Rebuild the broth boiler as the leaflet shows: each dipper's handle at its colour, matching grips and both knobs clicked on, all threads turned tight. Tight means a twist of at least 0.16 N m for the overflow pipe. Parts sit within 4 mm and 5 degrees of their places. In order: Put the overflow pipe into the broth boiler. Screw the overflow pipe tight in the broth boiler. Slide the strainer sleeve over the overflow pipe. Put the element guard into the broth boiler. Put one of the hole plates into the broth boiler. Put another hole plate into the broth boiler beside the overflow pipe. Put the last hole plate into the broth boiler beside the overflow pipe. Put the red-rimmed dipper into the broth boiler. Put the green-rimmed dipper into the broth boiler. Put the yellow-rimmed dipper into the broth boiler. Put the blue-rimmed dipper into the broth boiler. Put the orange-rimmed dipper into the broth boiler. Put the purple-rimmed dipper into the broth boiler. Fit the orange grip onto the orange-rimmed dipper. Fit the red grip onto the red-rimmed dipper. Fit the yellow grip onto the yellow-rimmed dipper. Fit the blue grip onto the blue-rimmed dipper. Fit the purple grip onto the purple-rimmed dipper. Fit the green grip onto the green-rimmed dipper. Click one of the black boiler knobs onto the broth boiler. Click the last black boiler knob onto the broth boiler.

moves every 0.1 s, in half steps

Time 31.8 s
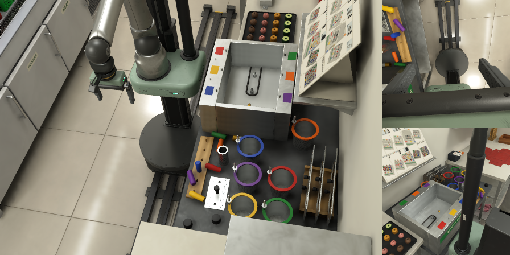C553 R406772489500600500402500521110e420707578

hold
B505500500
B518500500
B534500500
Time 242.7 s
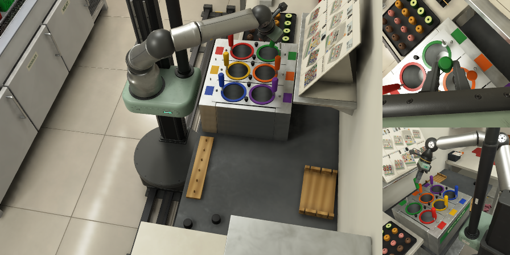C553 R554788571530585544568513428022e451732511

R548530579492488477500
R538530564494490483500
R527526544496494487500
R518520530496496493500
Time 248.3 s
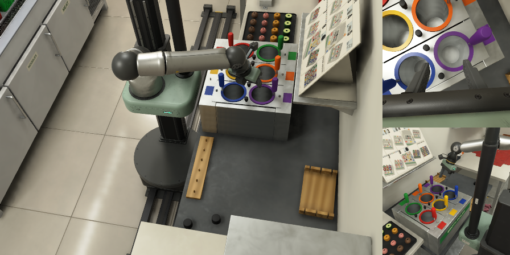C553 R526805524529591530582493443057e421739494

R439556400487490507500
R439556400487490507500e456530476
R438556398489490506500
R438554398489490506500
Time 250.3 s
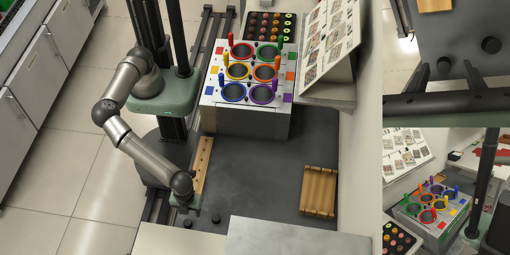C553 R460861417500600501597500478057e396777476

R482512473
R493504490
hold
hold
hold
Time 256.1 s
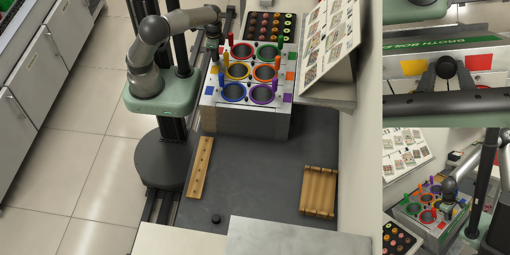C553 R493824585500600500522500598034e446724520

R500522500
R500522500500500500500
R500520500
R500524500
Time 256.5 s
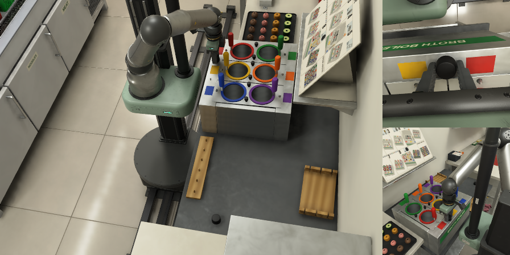C553 R493826585500600500522500598034e447724520

R500528500
hold
R500520500
R500504500
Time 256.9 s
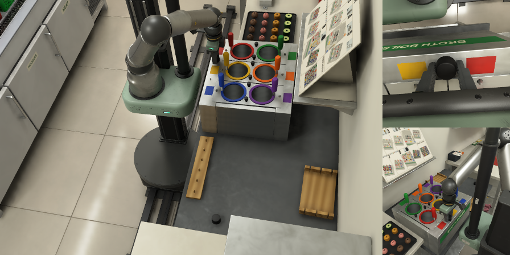C553 R493826585500600500522500598034e448724520

R500496500
R500494500
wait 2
R500494500500500500523
hold
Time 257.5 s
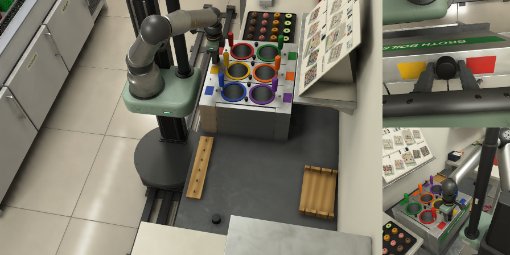C553 R493826585500600500522500598055e447724520

hold
hold
R499492501
R499476501
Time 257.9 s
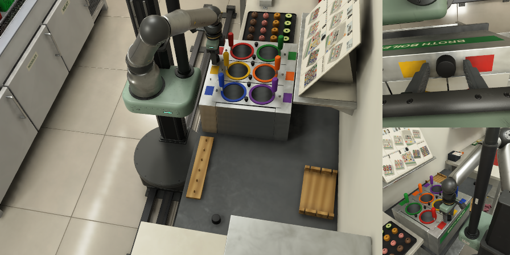C553 R493824585500600500522500598057e446724520

R499464493
R497460483500502500500
R490466459500506500500
R482480422500512500500
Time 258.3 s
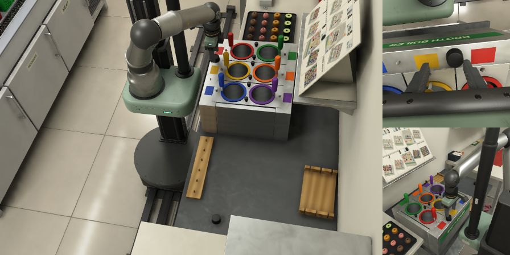C553 R492816579501600500525500597057e439724516

R473490394501518501500
R472492381501522501500
R472492378500524500500
R472492378499524501500
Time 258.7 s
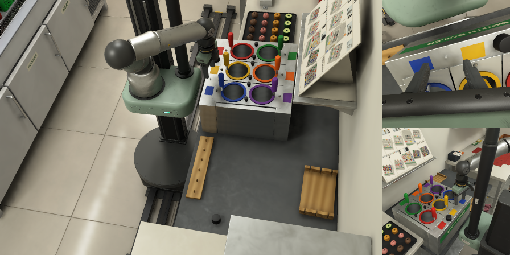C553 R485814553501600501541499591057e417731502

R476498377499526501500
R483508376499528501500
R487516374497528500500
R493524377497530500500
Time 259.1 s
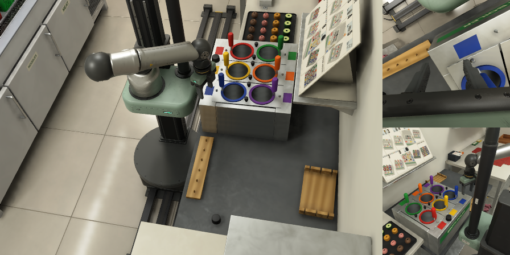C553 R481816526500600501559499581057e399738497

R497534378499530501500
R504540380500530500500
R506542378500532500500
R506544378497532500500e501528479
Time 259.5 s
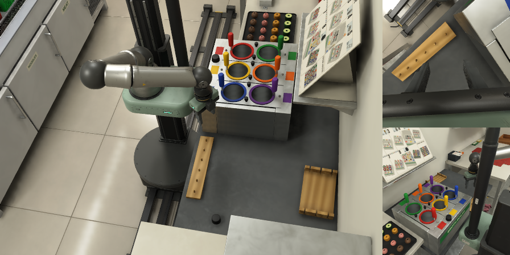C553 R481825499500600501576499565057e394743493

R507544380497532500500e509532475
R507544380497532500500e513532473
R507544380497530500500e518534473
R509544381499530501500e521538473
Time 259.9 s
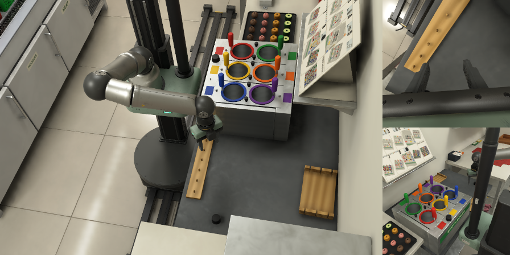C553 R482834473500600501589500545057e395751488

R509544381499530501500e524542470
R507546380497530500500e528546469
R509550381497528500500e533550470
R509554384497526500500e538554470
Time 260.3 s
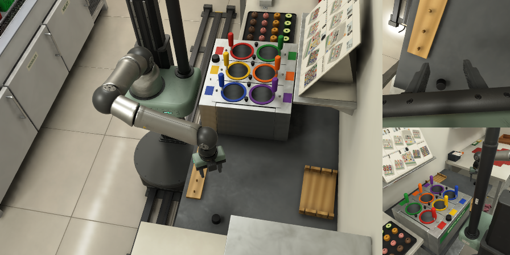C553 R483844448500600501597500525057e401761481

R509558387497524500500e540558472
R507560391499522499500
R507558402497518500500
R507552419497514500500
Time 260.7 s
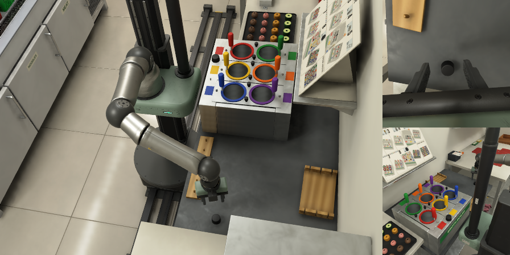C553 R484857426500600501600500510057e410774475

R507542439499510501500
R507530456499508501500
R504518473
R503508489497502500500
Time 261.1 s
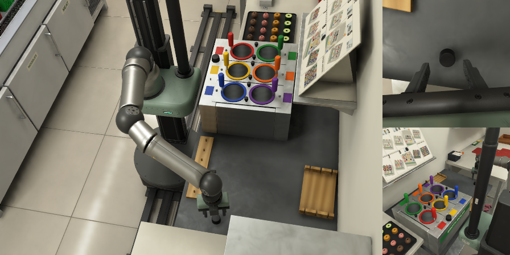C553 R484862417500600501600500505057e417782473

hold
hold
hold
R501528499
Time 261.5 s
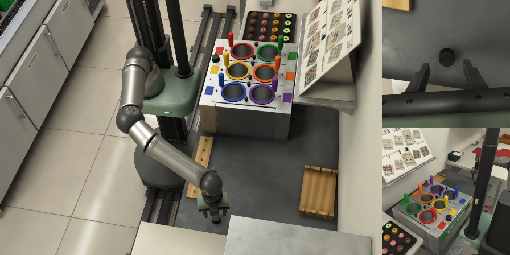C553 R485863417500600500600500504057e417782473

R501554499e503536494
R501556499
R501538499
R501520501
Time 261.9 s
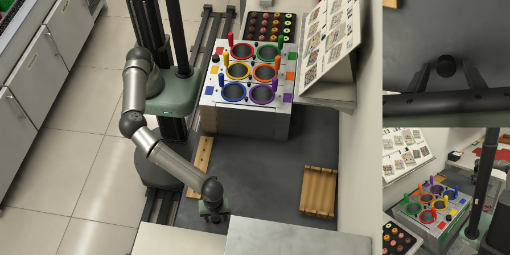C553 R485873417500600500600500504057e418788472

hold
hold
hold
R500500500500500500460
R500500500500500500460
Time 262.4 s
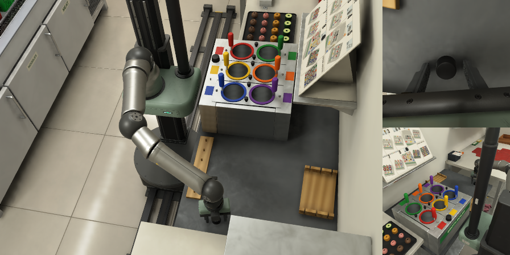C553 R485874417500600500600500504048e418789472

R500500500500500500460
R500500500500500500490
R500498500500500500490
R501488504500500500490
R501478513
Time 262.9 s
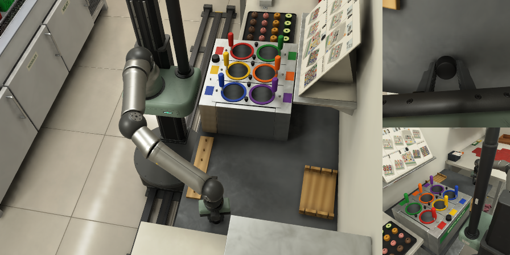C553 R485873418500600500600500504033e418788472

R499470530500498500500
R497464551501494499500
R499456578501486499500e458446511
R499448598500480500500e453442516
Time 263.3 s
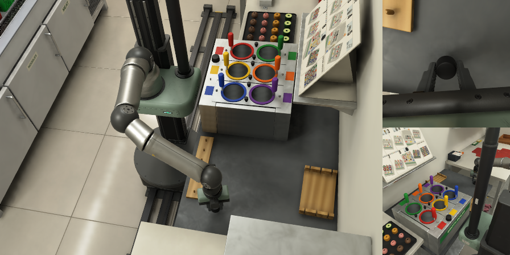C553 R485865428500600500600500510033e411778474

R499444606501476501500e458440520
R500442607501472501500e466440523
R500440607501470501500e470442524
R499436606503468500500
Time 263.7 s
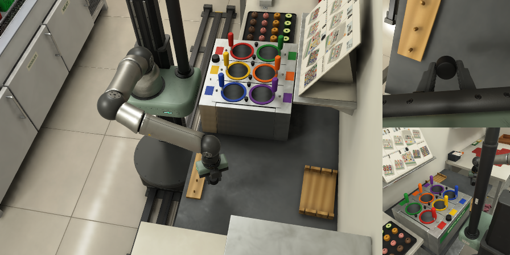C553 R485852452500600499595500530033e403765479

R500434605503466500500
R501436606500464500500
R500436607500462500500e482456527
R500434607503462500500e484464524
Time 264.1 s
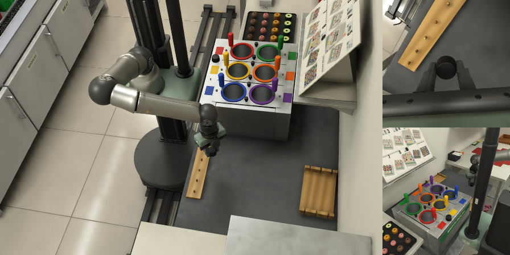C553 R485838475500600499584500554033e398753485

R500436607503462500500e489464525
R500438610501462501500e494466525
R499442612501462501500e499470521
R500448613503462500500e504472518
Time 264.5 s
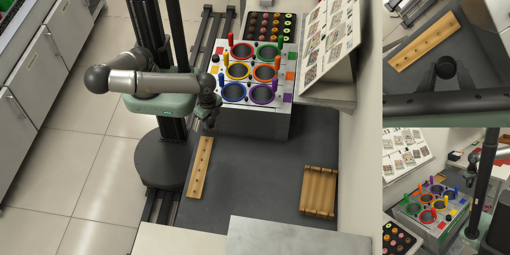C553 R485825499500600499566500576033e397745491

R499454615503464500500e510476516
R497460616500466500500e516480513
R499470620500468500500
R501482623503468500500
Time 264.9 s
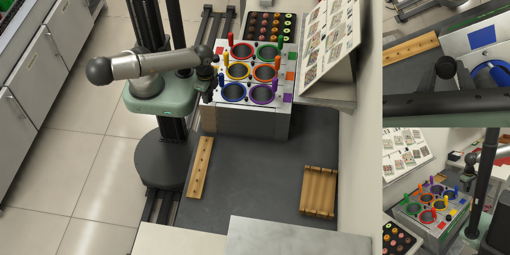C553 R484816524500600499544501590033e401740495

R504496620503470500500
R507508612503476500500
R510514592500480500500
R510518572500486500500
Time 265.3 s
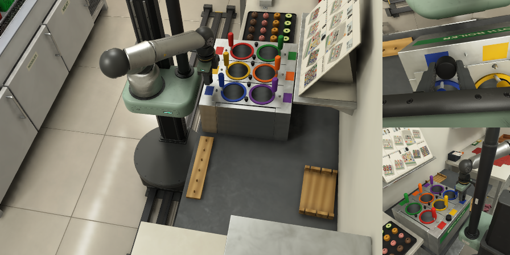C553 R485817548500600499526501596033e414735498

R508516551503490500500
R506510534
R503506517501498499500
hold
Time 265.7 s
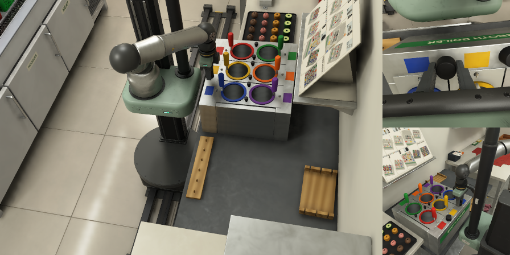C553 R486820556500600500522500598033e421733500

hold
hold
R501510499
R501522499
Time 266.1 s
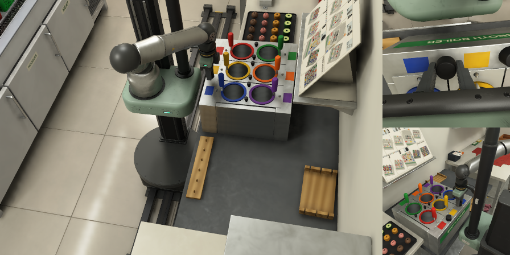C553 R486821556500600500522500598033e422734499

R500526500
R500524500499500501500
R500522500
R500520500
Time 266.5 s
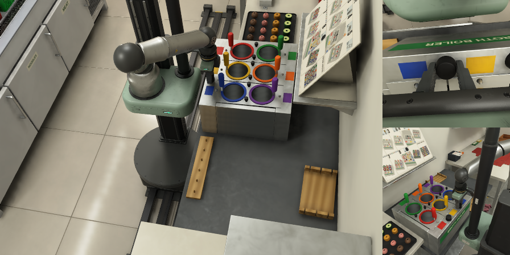C553 R487826556500600500522500598033e424733500

R500522500
R500526500
R500526500
R500522500
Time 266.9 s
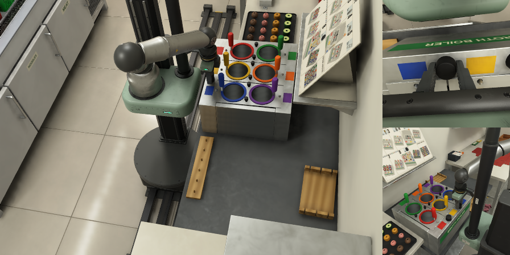C553 R487826556500600499522501598033e425733500

R500510500
R500498500
R500494500
hold
hold
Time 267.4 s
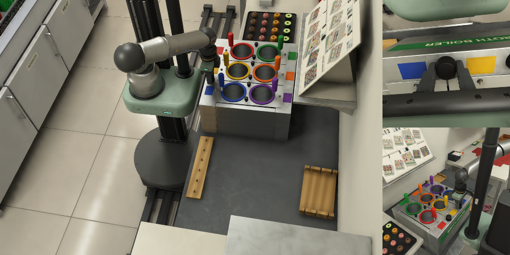C553 R487826556500600499522501598033e424734500

R500494500500500500527
hold
hold
hold
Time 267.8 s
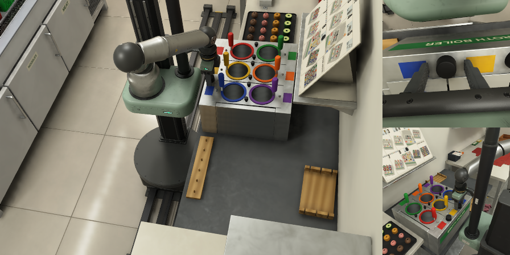C553 R487826556500600499522501598060e424733500

R500496500
R500472500
R499446499
R496424490
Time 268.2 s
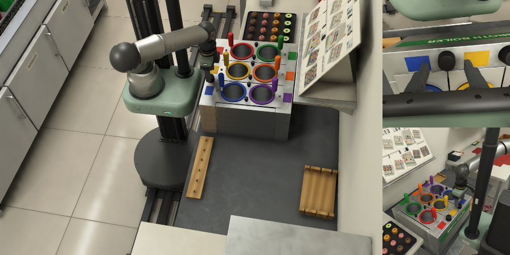C553 R486817555500600499522501598060e421733500

R493412482
R486412463
R479416445
R475424432
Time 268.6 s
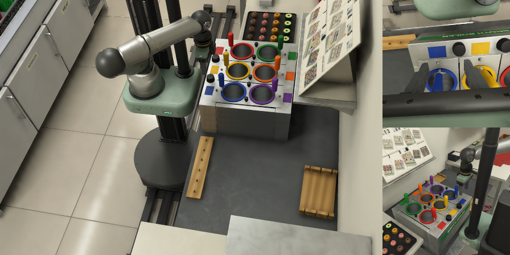C553 R483798546500600500522500598060e409735497

R475436432
R477448441
R482458450
R489472466
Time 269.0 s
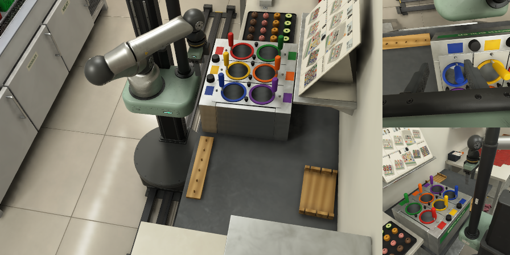C553 R478787534500600500522500598060e398740495

R493482479
R496492490
hold
R500500500
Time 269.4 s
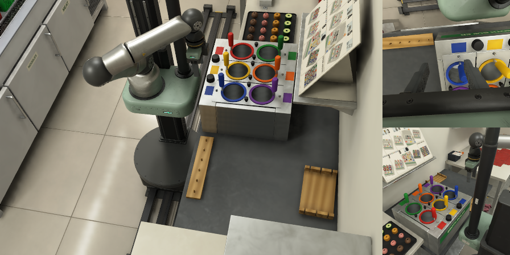C553 R478786532500600500522500598060e397741494

hold
hold
hold
hold
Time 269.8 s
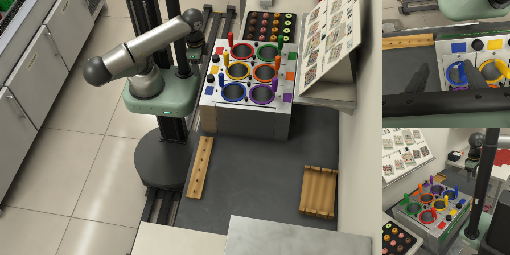C553 R478785532500600499522501598060e397741494

hold
hold
hold
hold
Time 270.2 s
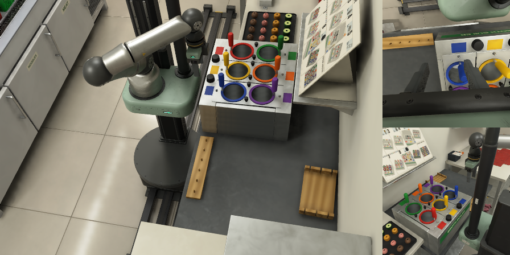C553 R478785532500600499522501598060e397741494

done
